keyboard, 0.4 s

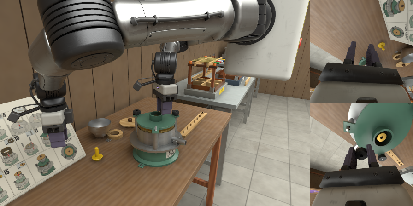R 37 280 713, -1 100 0, -38 -1 92, 29. L -287 316 546, 0 100 0, -24 0 97, 30. Base. Camera 505, 0 34 94, 100 -1 0

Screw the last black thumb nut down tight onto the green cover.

R> a27 f17 s37 q5 x29
